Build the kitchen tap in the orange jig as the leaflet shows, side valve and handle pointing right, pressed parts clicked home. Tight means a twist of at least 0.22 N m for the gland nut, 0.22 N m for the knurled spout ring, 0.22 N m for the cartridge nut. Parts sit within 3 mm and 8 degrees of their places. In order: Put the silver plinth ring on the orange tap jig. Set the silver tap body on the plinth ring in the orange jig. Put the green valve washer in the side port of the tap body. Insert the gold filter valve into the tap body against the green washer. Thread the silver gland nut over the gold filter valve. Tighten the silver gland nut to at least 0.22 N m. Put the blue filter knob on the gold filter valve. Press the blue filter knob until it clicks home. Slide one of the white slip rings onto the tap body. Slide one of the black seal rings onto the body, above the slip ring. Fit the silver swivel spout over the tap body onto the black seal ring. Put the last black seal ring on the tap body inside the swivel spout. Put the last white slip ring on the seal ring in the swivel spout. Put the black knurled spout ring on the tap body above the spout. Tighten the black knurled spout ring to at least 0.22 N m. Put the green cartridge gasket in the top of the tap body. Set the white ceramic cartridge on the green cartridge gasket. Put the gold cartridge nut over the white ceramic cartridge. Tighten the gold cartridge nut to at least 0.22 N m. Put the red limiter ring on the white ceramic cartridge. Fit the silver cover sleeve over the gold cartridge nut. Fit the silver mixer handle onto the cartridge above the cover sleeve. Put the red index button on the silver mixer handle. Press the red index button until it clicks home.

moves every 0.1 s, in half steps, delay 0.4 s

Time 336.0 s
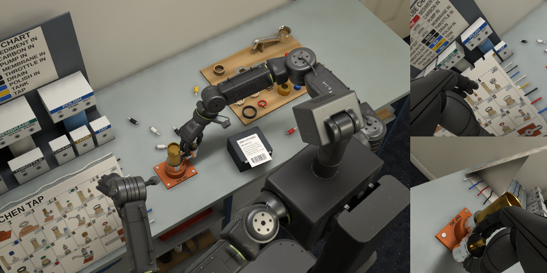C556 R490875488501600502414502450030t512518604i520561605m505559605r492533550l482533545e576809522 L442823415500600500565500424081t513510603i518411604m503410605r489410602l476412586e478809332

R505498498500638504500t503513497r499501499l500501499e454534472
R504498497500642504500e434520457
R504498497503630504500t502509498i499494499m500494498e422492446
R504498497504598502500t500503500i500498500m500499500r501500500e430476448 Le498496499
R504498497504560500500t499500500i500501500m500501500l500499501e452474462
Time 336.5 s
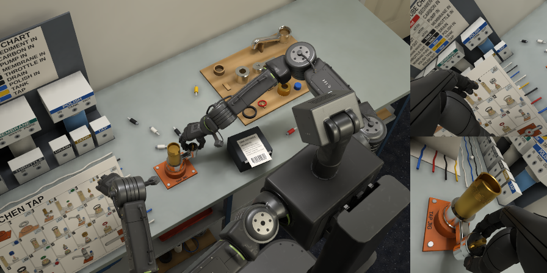C556 R491875488502600500403502526029t512519604i520562605m505560605r492535548l482534543e573807521 L442823416500600500565500424081t513510603i518411604m503410605r489410602l476412586e478809332

R503498499503526499500t500499500i500502500m500502500e475474478
R504498500501494498500t501499500i500503500m500502500e491472491
R502498501500448500500t501498500i500503500m500503500e526482520
R502498501500406500500t501498500m500503500
R502500501500374500500i500501500
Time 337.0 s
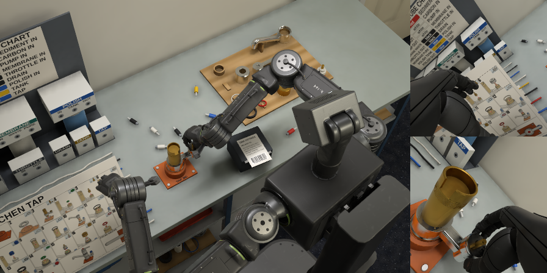C556 R491875487500600500435500576032t511517604i520562605m505561605r492535548l482534543e564805514 L442823415500600500565500424081t513510603i518411604m503410605r489410602l476412586e478808332

R503500499500360500500e559476539
R503498499499368502500t500499500r500499502l500500501
R500496500499384502500r499499505l501498502
R497494501498400504500l501499504
R495492502498406504500e511530510
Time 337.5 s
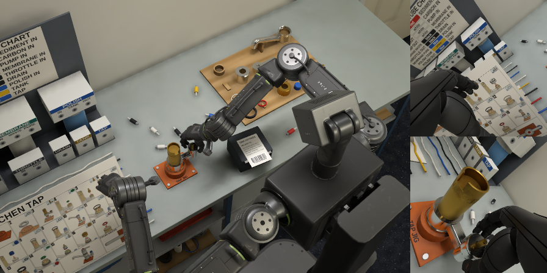C556 R490875487501600500408501539038t512515604i520566605m505565605r492535548l482534544e568801517 L442823415500600500565500424081t513510603i518411604m503410605r489410602l476412586e478808332

R495492502498404504500r500500502e522594518 Le497504501
R499496502496402503500t501501500i500499500m500499500r500500503l500500503e521634515
R504498500496414503500t501505500i500495500m500495500
R505498498495438504500m500495500
R505498496496464503500t500504500i500495500m500495500
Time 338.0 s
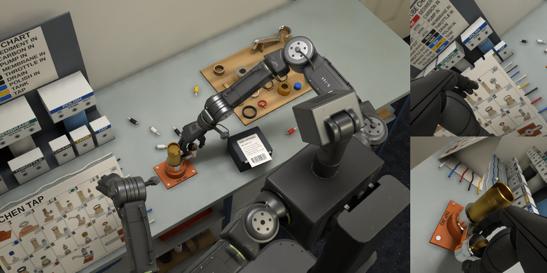C556 R490875487502600502409502460039t512514604i520566605m505565605r492534553l482533547e574800521 L442823415500600500565500424081t513510603i518411604m503410605r489410602l476412586e479808332

R502498496499482502500t500501500i499499500m500499500
Rt500507499i499497500m500498499r500500499l500500499
Rt501513497i499496499m500496498r500500497l500500498
Rt501517496i499494499m500494498l501500498
R503498499l501500498
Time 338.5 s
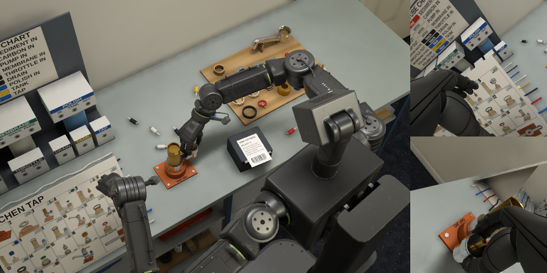C556 R490875487500600500432500427032t513516605i520561605m505560606r492534555l482533550e575815521 L442823415500600500565500424081t513510603i518411604m503410605r489410602l476412586e479808332

Ri499493498m500493498r500500498l501500498
R503498499500510500500r500500498
R503498499500526500500r500500498l500500498
R502498501500552500500i500493499r500500498l500500498
R502500501500578500500e505430507 Le497500501
R504498502500594500500r500500498l500501498
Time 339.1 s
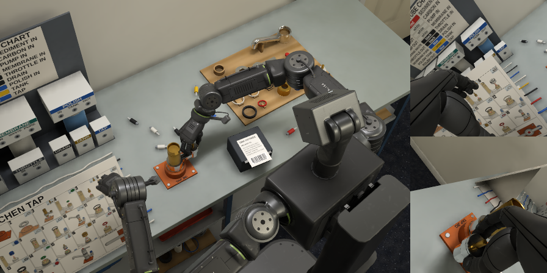C556 R490875487500600500433500426030t513518604i520560605m505560605r492534552l483533547e575815521 L442823416500600500565500424081t513510603i518411604m503410605r489410602l476412586e479808332

R504498500499596502500t501514497i499494499m500494499
R504498500499580502500t500506499i499497499m500497499l501500500
R503498499498558504500t500499500i499500500m500500499r500500501l500499501
R503498499498530504500i500501500m500501500
R503498499499508502500t501498500i500502500m500501500
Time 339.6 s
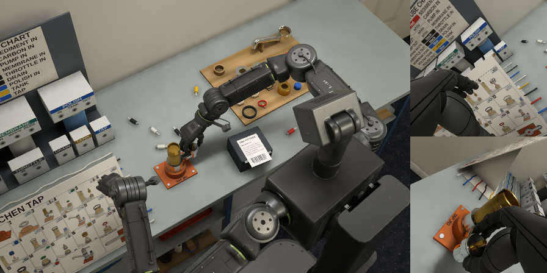C556 R490875487501600501408501460029t513518604i521560605m506560605r492534549l482533544e575803522 L442823415500600500565500424081t513510603i518411604m503410605r489410602l476412586e479808332

R504498497500474500500t501498500i500502500m500502500
R503500499501440498500t501497500i500503500m500503500
R500498500501414498500t500498500
R497496501499398502500
R500496500496402503500t500506500i499495500m499495500r500500506l500500505
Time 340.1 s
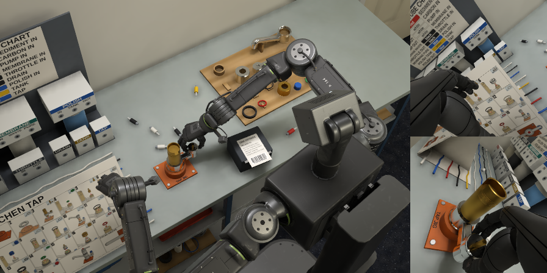C556 R490875487500600500401500488034t512516604i521563605m506562605r492534550l482533545e575801522 L442823416500600500565500424081t513510603i518411604m503410605r489410602l476412586e478808332

R502496496495424504500t500506500
R505498496495452504500i500495500m500495500
Rt499500500i500499500m501500500
R504498497t500506499i500498499m500498499
R503498499500496500500t500513497i499496499m500495498r500500498l501501498
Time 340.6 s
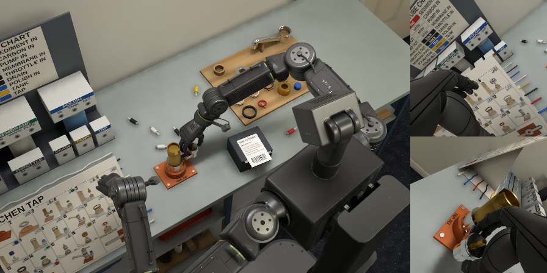C556 R490875487501600501422502437033t513516604i520563605m505562605r492533553l482532547e575811522 L442823416500600500565500424081t513510603i518411604m503410605r489410602l476412586e479808332

Rt501517496i499494499m500493498
Rm500493498r500500497
Ri499494499l500500498
Rt501523493i499490497m499489496r500500498
R503498499500504500500t503534487i498484496m499484494r500500498l500500498
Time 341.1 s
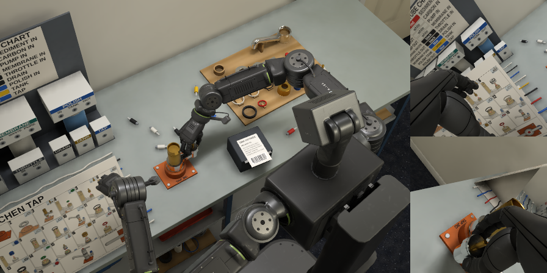C556 R490875487500600500432500426031t513517604i520561605m505560605r492534555l482533549e574813521 L442823415500600500565500424081t513510603i518411604m503410605r489410602l476412586e479808332

R503498499500514500500t503535486i498484495r500500498l500500498
R502498501500526500500m500484494r500500498
R502498501502536501500r500500498l500501498e508464506
R502498501502542501500r500501498
R502498501502544501500
R502498501500544500500
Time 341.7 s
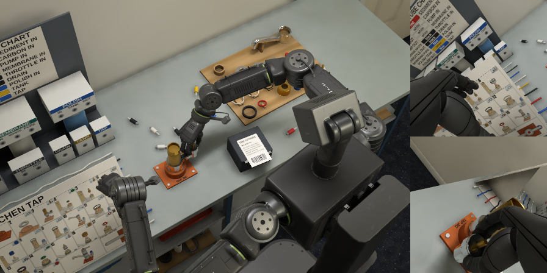C556 R490875487500600500431500428028t513518604i520560605m504559605r492534551l482534545e575813521 L442823416500600500565500424081t513510603i518411604m503410605r489410602l476412586e479808332

R502498501500544500500
R502498501500546500500r499501499l500501499e484444487
R502498501500546500500
R502498501499546502500
R504498502499546502500e489474490
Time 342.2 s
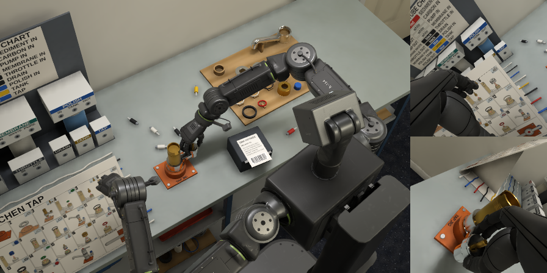C556 R490875487500600501413501451028t512519604i520559605m505559605r492534548l482535544e575804522 L442823415500600500565500424081t513510603i518411604m503410605r489410602l476412586e478809332

R504498502500546500500
R504498502500546500500
R504498502500546500500
R503498504501546503500
R503498504501546503500t508534486i498484496m500482493r500501499
